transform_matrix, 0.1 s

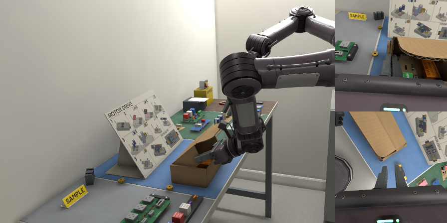R 526 -121 224, 44 15 -89, 85 -41 35, 16. L 569 100 111, 91 1 -42, 2 -100 1, 2. Base. Camera 151 1111 616, 44 -85 -28, -89 -44 -8
right matrix: 0.305 0.846 0.438 0.526 0.901 -0.405 0.155 -0.121 0.308 0.347 -0.886 0.224; gripper: 0.016
left matrix: 0.420 0.021 0.907 0.569 0.022 -1.000 0.013 0.100 0.907 0.014 -0.420 0.111; gripper: 0.002
base: 0.000 0.000 0.000

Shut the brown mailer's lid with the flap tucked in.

right matrix: 0.225 0.903 0.366 0.533 0.952 -0.283 0.115 -0.099 0.207 0.322 -0.924 0.230
left matrix: 0.423 0.019 0.906 0.569 0.026 -1.000 0.009 0.100 0.906 0.020 -0.423 0.110; gripper: 0.000
